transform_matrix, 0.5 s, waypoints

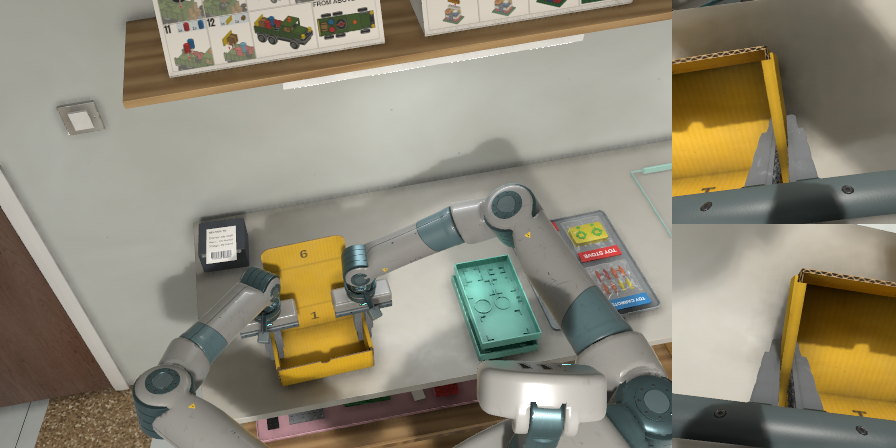R 635 -3 19, 0 0 -100, 21 98 0, 9. L 677 203 19, 0 0 -100, 20 98 0, 8. Base. Camera -237 334 1473, 63 -21 -75, -40 -91 -7
right matrix: -0.979 0.206 0.002 0.635 0.206 0.979 0.001 -0.003 -0.001 0.001 -1.000 0.019; gripper: 0.009
left matrix: -0.979 0.204 0.000 0.677 0.204 0.979 0.000 0.203 0.000 0.000 -1.000 0.019; gripper: 0.008
base: 0.000 0.000 0.000

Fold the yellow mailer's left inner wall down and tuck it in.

right matrix: -0.966 0.258 0.001 0.630 0.258 0.966 0.000 -0.003 -0.001 0.000 -1.000 0.020; gripper: 0.020
left matrix: -0.966 0.257 -0.001 0.684 0.257 0.966 -0.001 0.201 0.001 -0.001 -1.000 0.016; gripper: 0.004
base: 0.000 0.000 -0.001
